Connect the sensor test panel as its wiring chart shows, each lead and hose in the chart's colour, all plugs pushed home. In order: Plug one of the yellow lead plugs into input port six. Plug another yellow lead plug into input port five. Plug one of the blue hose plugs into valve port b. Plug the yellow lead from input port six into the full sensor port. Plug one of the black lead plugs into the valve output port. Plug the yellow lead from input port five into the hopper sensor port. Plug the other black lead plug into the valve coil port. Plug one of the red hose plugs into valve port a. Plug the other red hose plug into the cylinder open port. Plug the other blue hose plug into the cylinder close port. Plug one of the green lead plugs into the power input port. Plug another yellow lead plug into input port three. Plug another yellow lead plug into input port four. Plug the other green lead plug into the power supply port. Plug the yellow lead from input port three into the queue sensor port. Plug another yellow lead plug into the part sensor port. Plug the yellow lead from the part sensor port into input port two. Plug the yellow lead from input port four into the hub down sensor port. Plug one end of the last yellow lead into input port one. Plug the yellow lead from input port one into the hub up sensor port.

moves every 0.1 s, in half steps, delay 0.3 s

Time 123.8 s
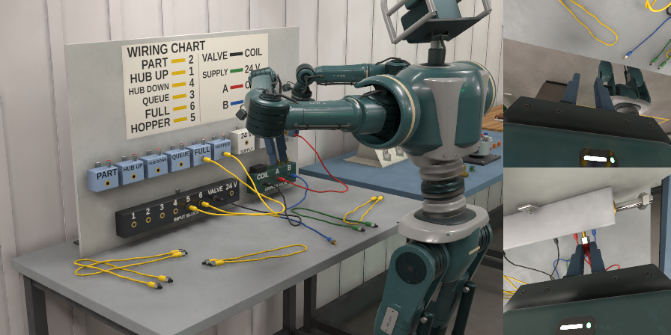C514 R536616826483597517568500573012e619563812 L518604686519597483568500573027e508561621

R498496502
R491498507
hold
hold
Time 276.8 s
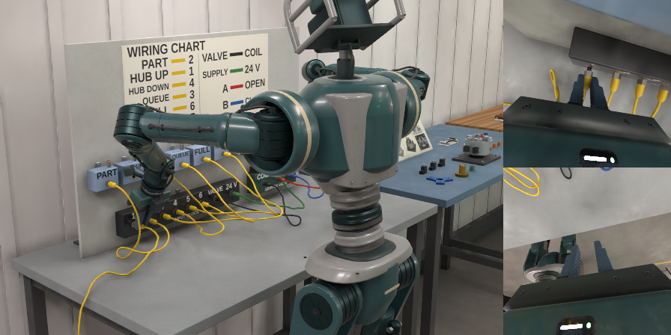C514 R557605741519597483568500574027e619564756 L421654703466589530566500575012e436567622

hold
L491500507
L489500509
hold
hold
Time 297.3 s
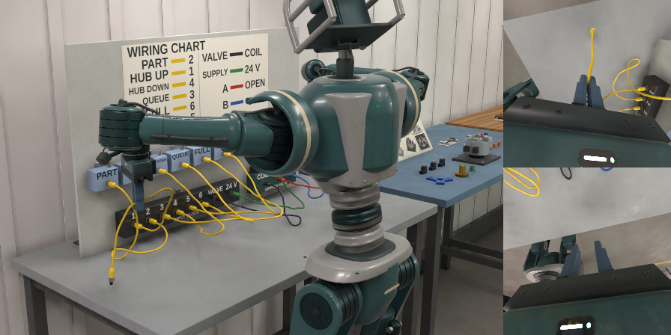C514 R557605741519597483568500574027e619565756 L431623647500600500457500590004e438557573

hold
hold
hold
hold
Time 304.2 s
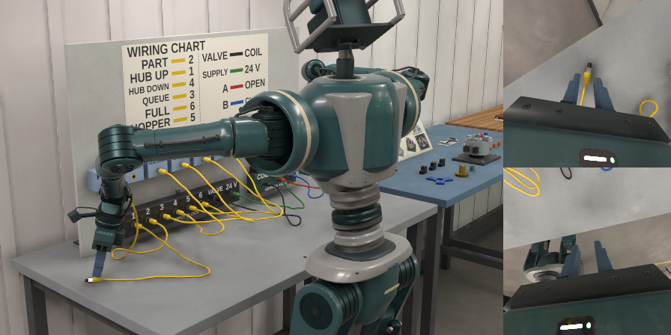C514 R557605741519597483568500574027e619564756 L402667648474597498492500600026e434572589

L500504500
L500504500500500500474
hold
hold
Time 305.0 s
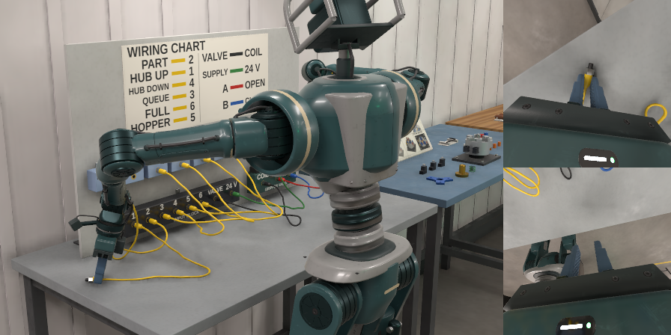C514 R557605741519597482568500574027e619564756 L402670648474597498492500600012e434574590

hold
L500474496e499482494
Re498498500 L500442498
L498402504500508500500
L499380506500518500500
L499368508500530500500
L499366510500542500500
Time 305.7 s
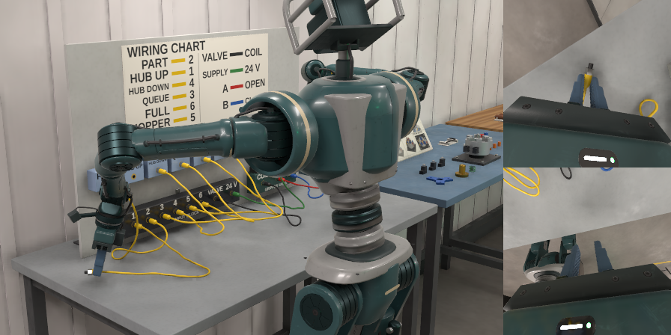C514 R556604741519597483568500574027e619564756 L402659648474597498494500600012e434568587

L500368514500552500500
L505370523500558500500
L523384543498558500500
L543404566498552500500
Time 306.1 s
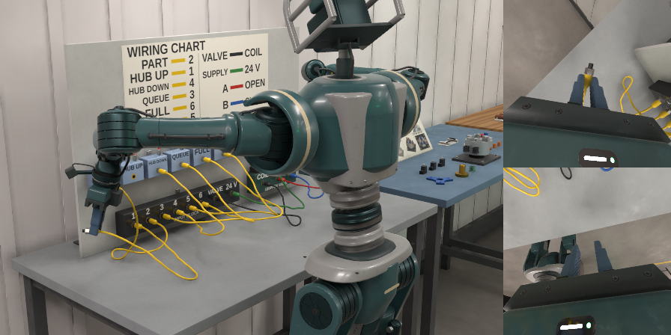C514 R557605741519597482568500574027e619564756 L402631650474596506522499597012e437559577

L562436588500542500500e492464551
L575466600500530500500e490464569
L582492603500520500500
L582506605502512500500
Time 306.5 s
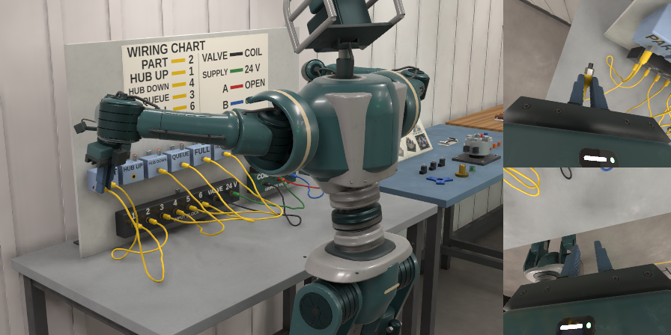C514 R557605741519597483568500574027e619564756 L411611663478596515557500582012e437552581

L574518602502508498500
L561522598500508498500
L528530586
L497536572502504500500
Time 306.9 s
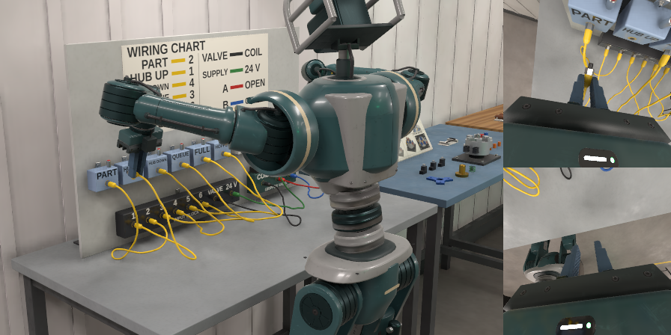C514 R557605741519597483568500574027e619564756 L428611684480596517565500576012e435549600

L476534551
L470528535e504512535
L478516517
hold
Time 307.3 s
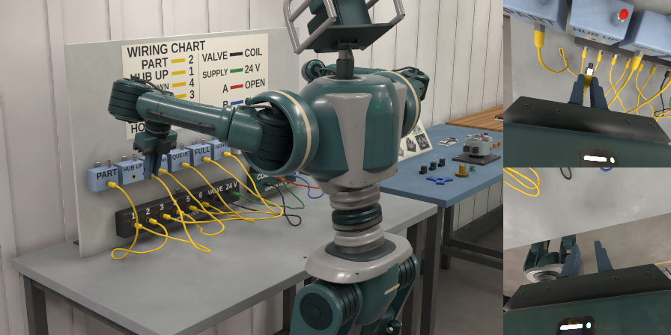C514 R557605741519597483568500574027e619564756 L430618699481597518568500574012e436552616

hold
hold
hold
hold
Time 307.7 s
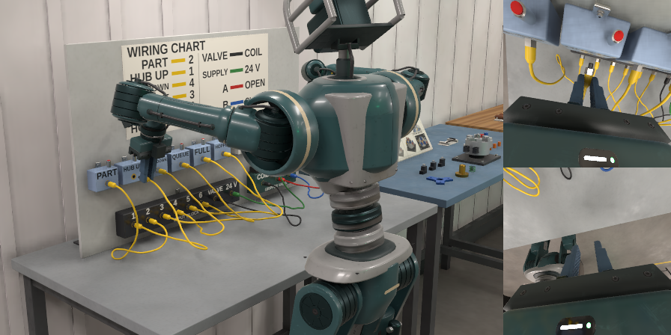C514 R557605741519597483568500574027e619564756 L427620702481596518568500574012e436552618

hold
hold
hold
hold
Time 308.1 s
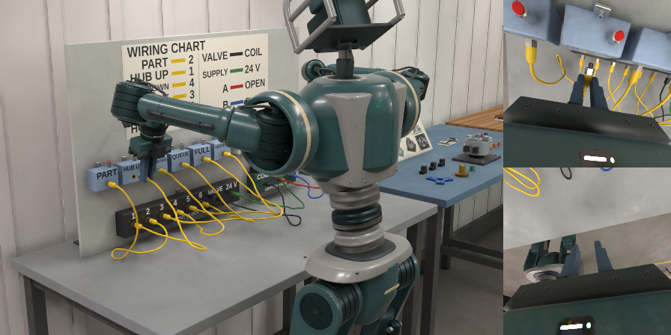C514 R557605741519597482568500574027e619564756 L427620702481596518568500574012e436552618

L488500503498500500500
L475500503498498500500
L479500506
L489500507
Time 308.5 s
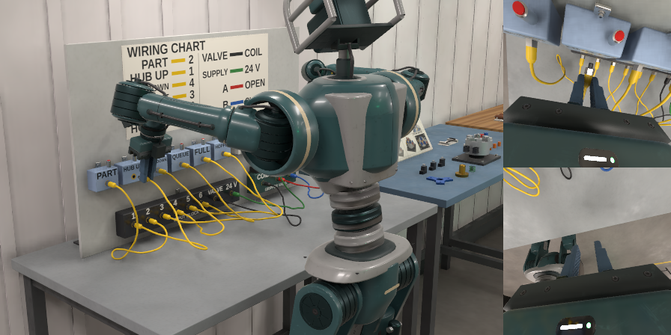C514 R557605741519597483568500574027e619564756 L426620702480596518568500574012e436553618

L493500507
L491500507
hold
hold
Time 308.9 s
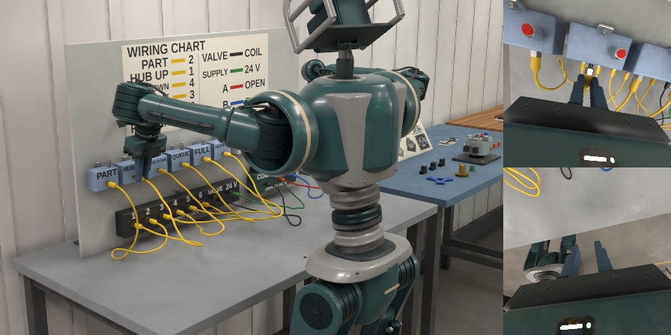C514 R557605741519597483568500574027e619564756 L423620703481597517567500574012e436553620

L494500503
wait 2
L491500507
L487500509
L484500512
L482500514
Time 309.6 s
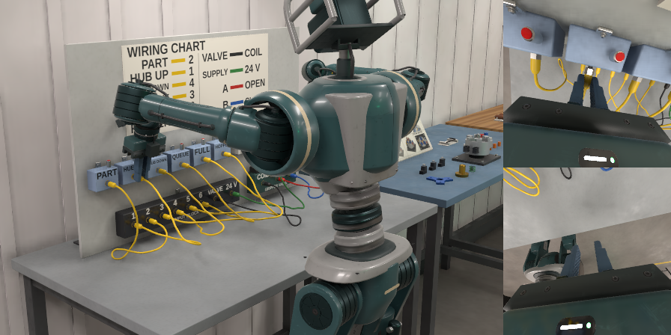C514 R557605741519597483568500574027e619564756 L423620703481597517567500574012e437554621

hold
hold
L496500502
L502500496
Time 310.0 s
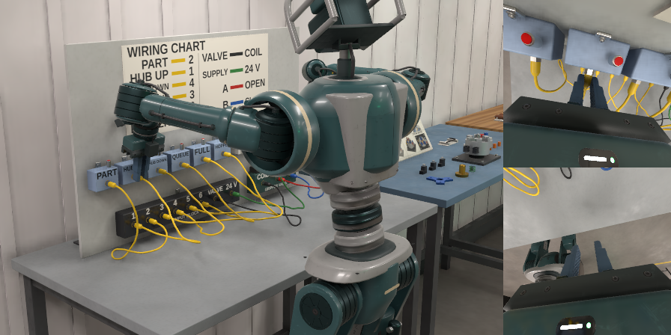C514 R557604740519597483568500574027e619564756 L422620704482597516567500574012e437554622

hold
L504500497
hold
hold
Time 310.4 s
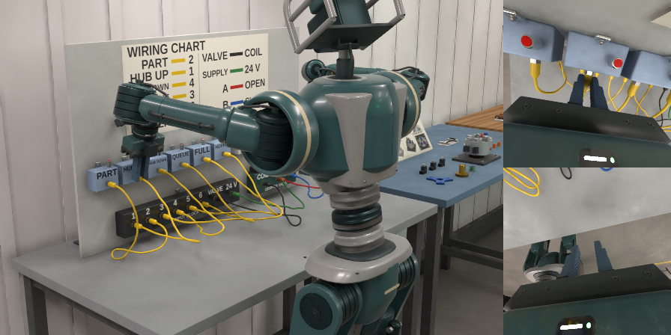C514 R556605741519597482568500574027e619564756 L422620704480597517567500574012e436554621

L502500496498500500511
hold
hold
hold
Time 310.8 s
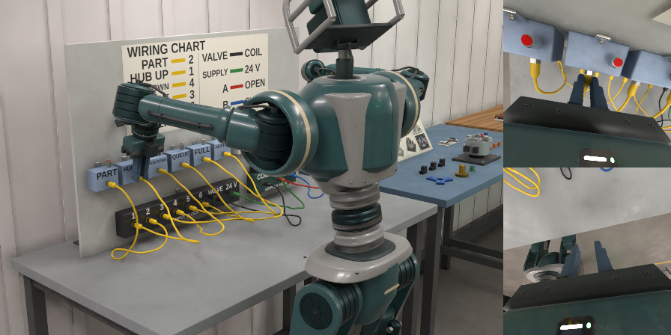C514 R556605741519597482568500574027e619564756 L422620704480596517567501574015e437554621

L502496498500500498500
L514478486498500496500
L526458467495500493504
L536448436489498489500
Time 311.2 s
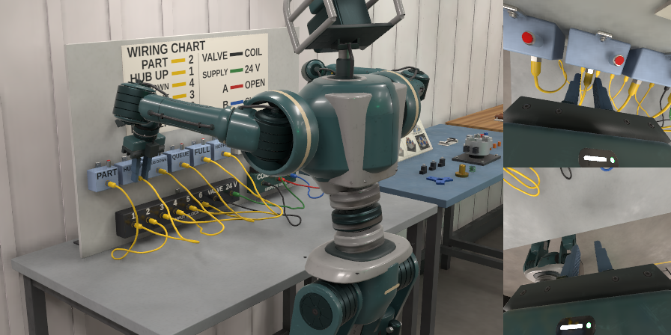C514 R557605741519597482568500574027e619564756 L422620704481597517567500574023e437553621

L540448404486498484500
L534462381484498482500
L526480368484496482500e498490399
L520490367486496484500
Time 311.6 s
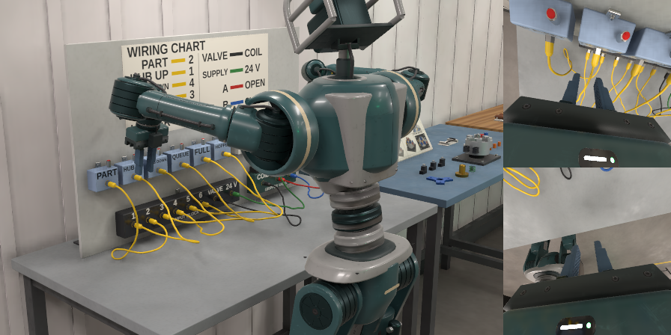C514 R557605741519597482568500574027e619564756 L429610691488599511566500575027e436549611

L518492367486498484500
L518494365486498482500
L520494365484498482500
L520492363484498482500
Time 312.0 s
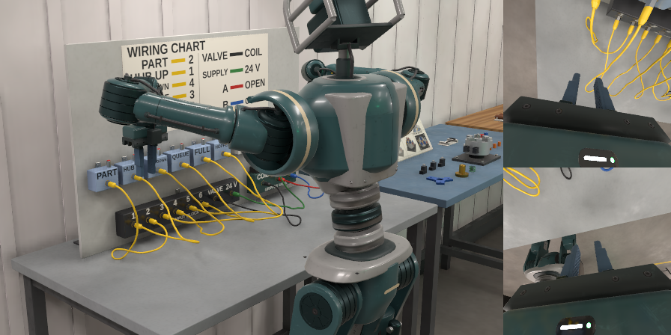C514 R557605741519597482568500574027e619564756 L433607664499600501565500576027e436549588

L520492367486498484500
L517492371486498484500
L516492383486498484500
L513494405490498487500
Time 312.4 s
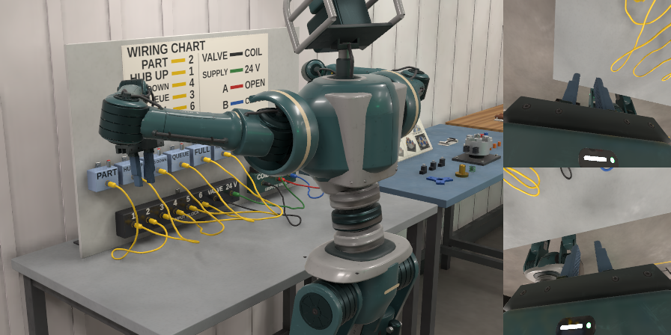C514 R557605741519597482568500574027e619564756 L437605636511599491564500577027e442555566

L511496429491498491500
L505498460
hold
hold
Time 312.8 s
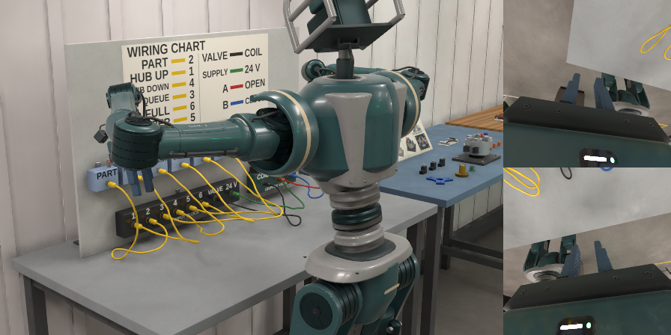C514 R557605741519597482568500574027e619564756 L440604616519597485562500578027e449562553

hold
hold
hold
hold
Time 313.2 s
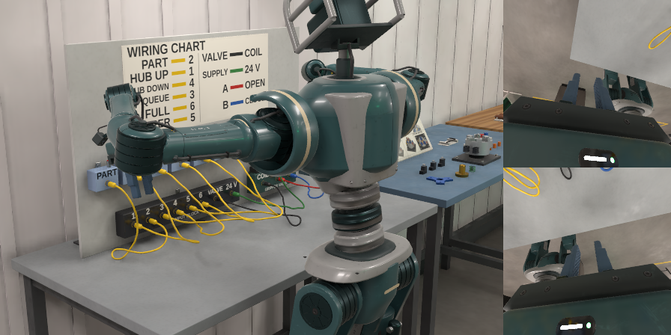C514 R557605741519597482568500574027e619564756 L440604614520597484562500578027e450562552

hold
hold
hold
hold
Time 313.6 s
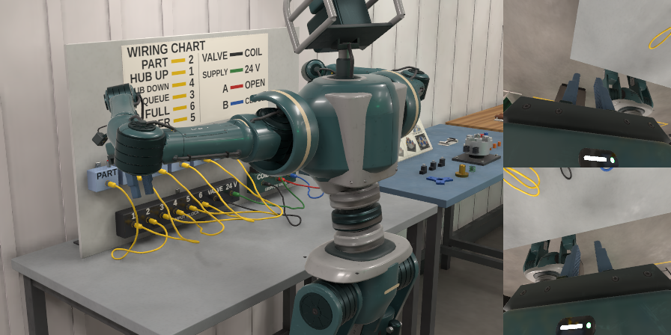C514 R557605741519597483568500574027e619564756 L440604614520597483562501578027e450562552

hold
hold
hold
hold
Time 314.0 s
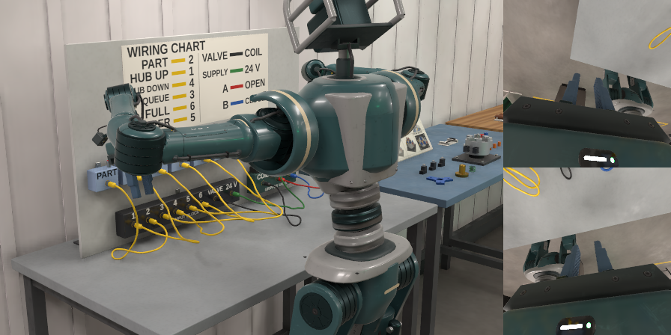C514 R557605741519597483568500574027e619564756 L440604614520597483562501578027e450562552

done
